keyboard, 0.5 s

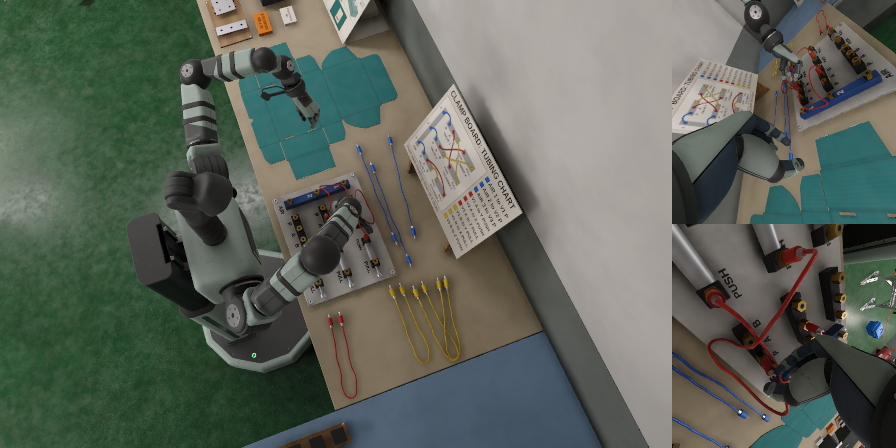R -5 1511 612, 47 66 58, -79 61 -5, 7, tips 13 21 105, 14 47 102, 6 36 62, -8 34 55. L -145 1410 856, -1 100 0, -72 -1 69, 13, tips 13 -22 104, 13 -58 105, 6 -37 62, -8 -33 56. Base. Camera 2408, -4 94 34, 100 4 0

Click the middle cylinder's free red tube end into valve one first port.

R> f6 w1 z13 index -1 12 0 L> x1
